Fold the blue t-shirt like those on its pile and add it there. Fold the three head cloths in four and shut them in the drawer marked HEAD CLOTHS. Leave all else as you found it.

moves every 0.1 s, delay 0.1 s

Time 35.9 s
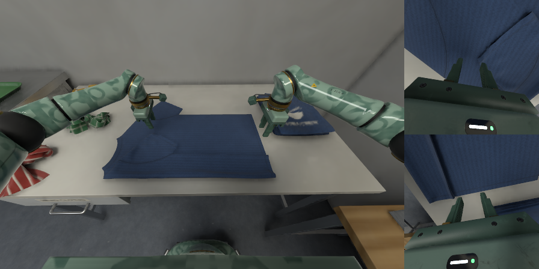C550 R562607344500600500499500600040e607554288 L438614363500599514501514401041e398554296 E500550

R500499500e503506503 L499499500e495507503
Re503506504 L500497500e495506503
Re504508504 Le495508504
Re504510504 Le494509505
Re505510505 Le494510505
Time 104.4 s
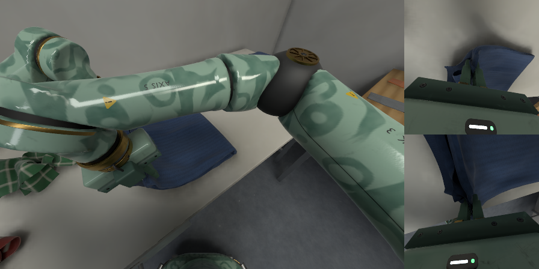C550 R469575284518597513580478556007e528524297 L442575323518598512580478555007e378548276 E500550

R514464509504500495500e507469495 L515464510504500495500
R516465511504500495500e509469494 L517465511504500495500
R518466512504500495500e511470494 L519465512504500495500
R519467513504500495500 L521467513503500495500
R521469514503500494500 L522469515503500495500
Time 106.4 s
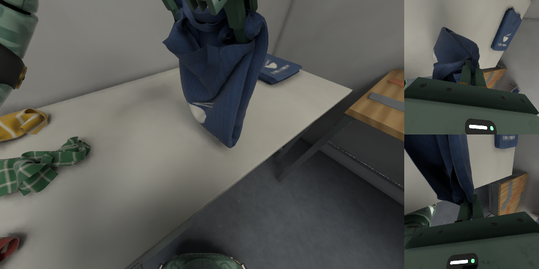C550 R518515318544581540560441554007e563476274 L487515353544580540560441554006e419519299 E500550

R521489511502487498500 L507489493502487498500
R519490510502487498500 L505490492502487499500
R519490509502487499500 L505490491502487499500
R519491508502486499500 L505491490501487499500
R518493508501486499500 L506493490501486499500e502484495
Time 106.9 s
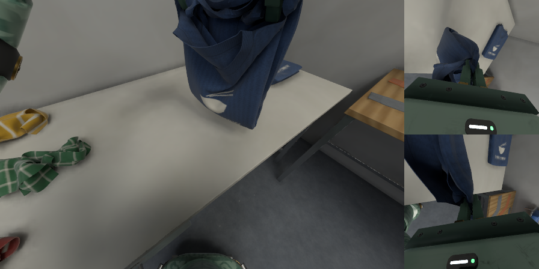C550 R529510324534578552544437565006e578478271 L490510349535578552544438565006e421514299 E500550

R517494507501487499500 L505494489501486499500e500480493
R516495506501487499500 L505495488501487499500e503481494
R516497506501486499500e528515500 L506497488501487500500e505482494
R516498506501486500500e528519503 L508498488501487500500e508483494
R516499505501487500500e527518501 L509499486500486500500e510483493
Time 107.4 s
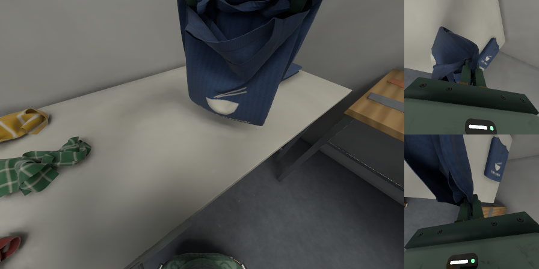C550 R538508327521577561525436573006e592484270 L494508343521577561526436572006e423505295 E500550

R515499504500487500500 L509499485500486500500e511481492
R515499504500486500500 L510498484500487500500e515481492
R515499504500486500500 L511499483500487500500e516481491
R515500504500487500500 L512500482500486500500e518481490
R514499503500487500500 L512499481500486500500e520481489
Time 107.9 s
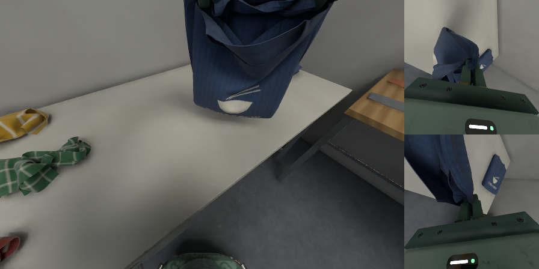C550 R546508330505577564506436576006e605493268 L499508335505576564506435576006e431495290 E500550

R513499502500486500500 L513499480500487500500
R513499502500486500500 L514499480499487500500
R513499502500487500500 L515500479499486500500e525483485
R513499502500487500500 L515499478500486500500e527482483
R512499501501486500500 L516498477500487500500
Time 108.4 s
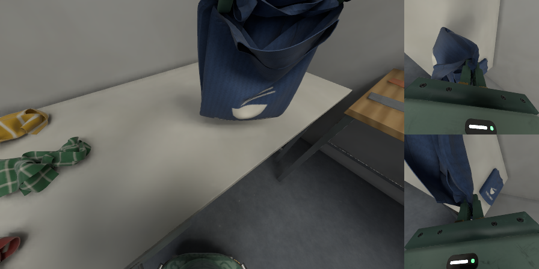C550 R553508332489577563487436576006e614500265 L507508325489577563487436576006e444486284 E500550

R511499500501486500500 L516499477500487500500
R510500500500489500500 L514500481500489500500
R507499499500493501500 L510500486500492500500
R503498499500496500500 L504499492
hold
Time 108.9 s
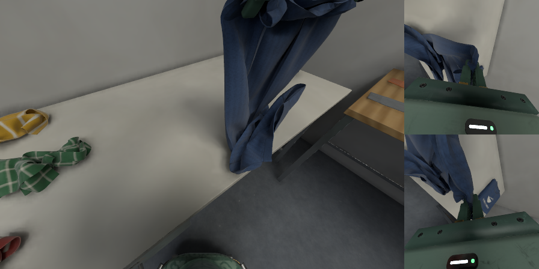C550 R558508332478576561474436572006e618505262 L513508316478577560475436572006e455482278 E500550

hold
L500500500
hold
hold
hold
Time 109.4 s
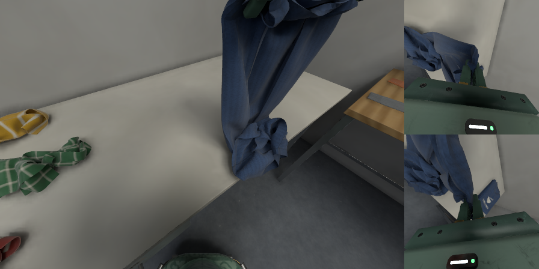C550 R558508332478577560474436572006e618505263 L513509316478577560475436572006e455482278 E500550

hold
hold
hold
B499499501
B498496503
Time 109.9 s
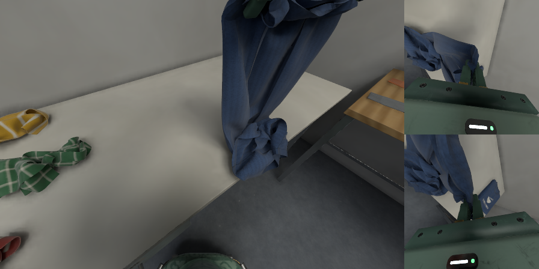C550 R558508332478577560474436572006e618505262 L513509316479577560475436573006e455482278 E500550

B497492505
B495489507
B493485510
B491481512
B490477515
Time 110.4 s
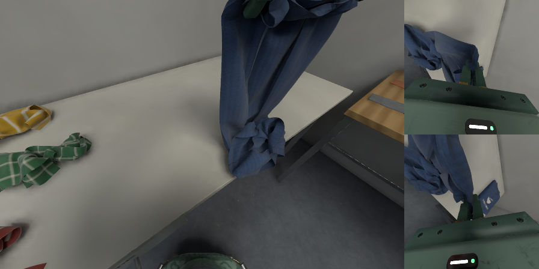C550 R558508332478577560474436572006e618505262 L513509316479577560475436573006e455482278 E500550

B488474517
B487471519
B486468521
B485465523
B483462524
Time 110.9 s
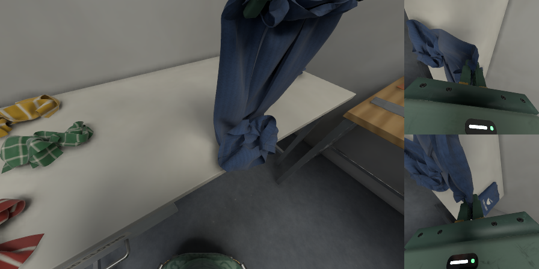C550 R558508332478577560474436572006e618505262 L513509316479577560475436573006e455483278 E500550

B482460526
B481458528
B481456529
L500499499500499500500 B480454529
B480453530
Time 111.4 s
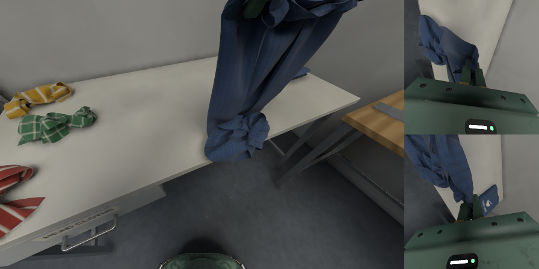C550 R558508332478577560474436572006e618505262 L513508316478577560474436572006e455482277 E500550

B479452531
B479452532
B479451532
B479451532
B479451532
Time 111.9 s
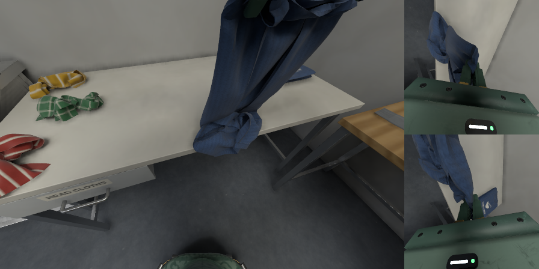C550 R558508332478577560474436572006e618505263 L513508316478577560474436572006e455482277 E500550

B479451531
B479452531
B480454530
B481455529
R499500500 L499500500 B481457528
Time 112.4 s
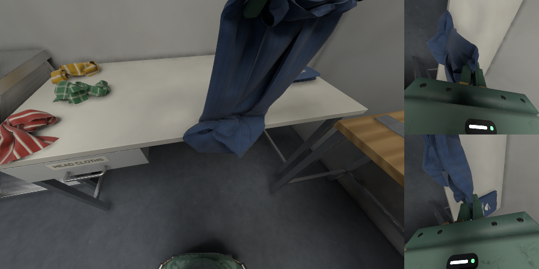C550 R558508332478577560474436572006e618505263 L513508316478577560474436572006e455482277 E500550

B482459527
B483461525
B484463524
B485466522
B486469520
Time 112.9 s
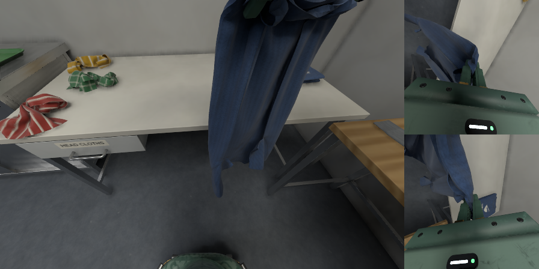C550 R558509332478577560474436572006e618505263 L513509316478577560474436572006e455482278 E500550

B487472518
B489476516
B491479514
B492482511
B493486509
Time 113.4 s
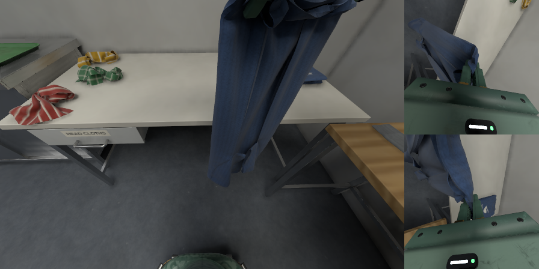C550 R558509332478577560474436572006e618505262 L513509316478577560474436572006e455482277 E500550

B495490507
B497494504
hold
hold
hold
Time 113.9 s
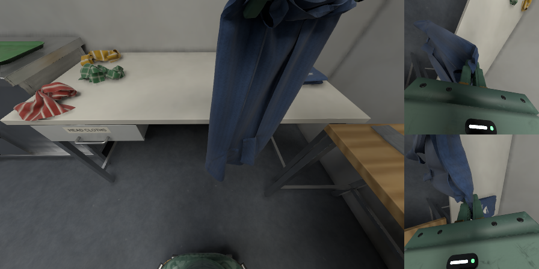C550 R558509332478577560474436572006e618505263 L513509316478577560474436572006e455482277 E500550

hold
hold
R492499496500502500500 L492499499500502500500
R484499492499504500500 L482499498499504500500
R473499487498506499500 L471499498498506499500
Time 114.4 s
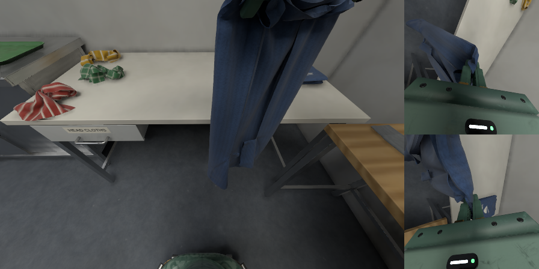C550 R554509331480577561476436573006e617504264 L510508316480577560477436573006e450482279 E500550

R467499484498508499500 L464499498498508499500
R464499483498509499500 L461499498498509499500
R464499482498509499500 L461499497498509500500
R465499482498509499500 L461499497498509500500
R465500482497509500500 L461499497497508500500
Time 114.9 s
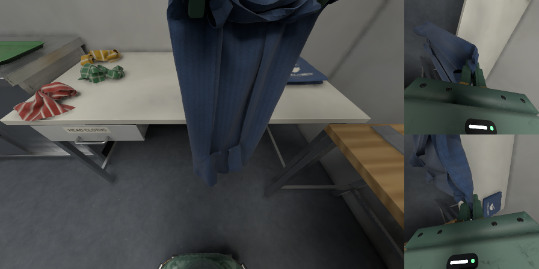C550 R536508322491579560488439578006e604493269 L490509315491579560488439578006e426485282 E500550

R465500483497509500500 L461499497497508500500
R466499483498508500500 L463498498498509500500
R472499486498507500500 L469499498498507499500
R480499489499505500500 L478499498498505500500
R490500494 L489499499
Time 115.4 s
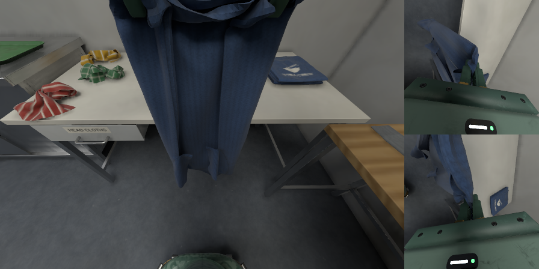C550 R521508315500582558499442582006e589484273 L473508314500582558499442582006e406491280 E500550

L497499499
R501499499500500500500
hold
R500499500
hold
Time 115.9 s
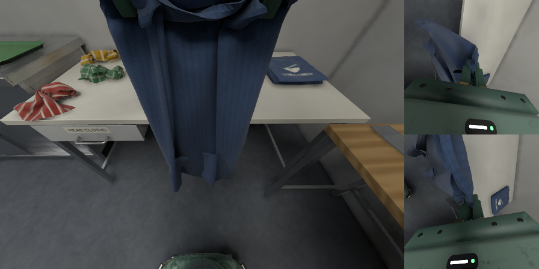C550 R520508314500582558499442582006e588484273 L471508314500582557500443582006e405491279 E500550

hold
hold
hold
hold
hold
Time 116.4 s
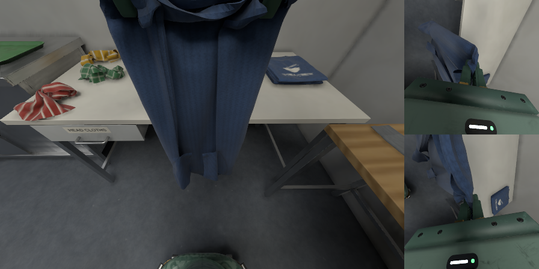C550 R520508314500582558499442582006e588484273 L472508314500582557500443582006e405491279 E500550

hold
hold
hold
hold
hold
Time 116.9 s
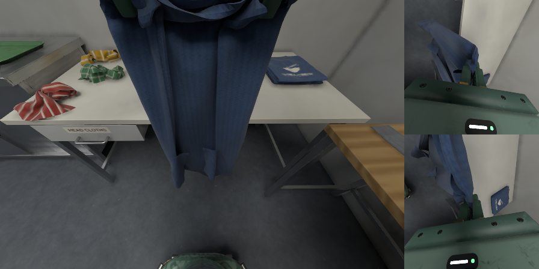C550 R520508314500582558499442582006e588484273 L472508314500582557500443582006e405491279 E500550

hold
hold
hold
hold
hold
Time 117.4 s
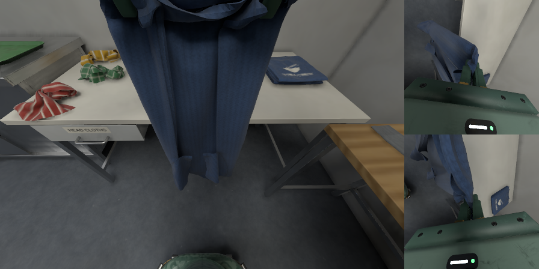C550 R520508314500582558499442582006e588484273 L472508314500582557500443582006e405491279 E500550

hold
hold
hold
hold
hold
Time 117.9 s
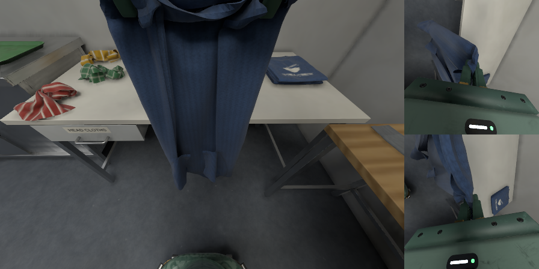C550 R520508314500582558499442582006e588484273 L472508314500582557500443582006e405491279 E500550

hold
hold
hold
hold
hold
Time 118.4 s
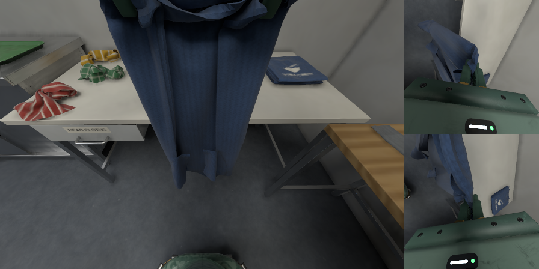C550 R520508314500582558499442582006e588484273 L472508314500582557500443582006e405491279 E500550

hold
hold
hold
hold
hold
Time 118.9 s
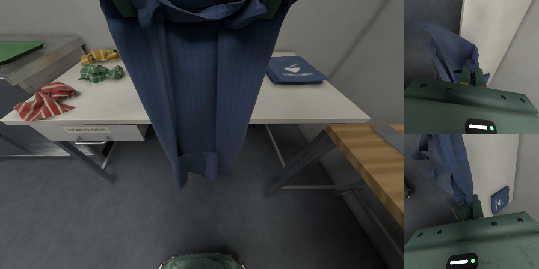C550 R520508314500582558499442582006e588484273 L472508314500582557500443582006e405491279 E500550

hold
hold
hold
hold
hold
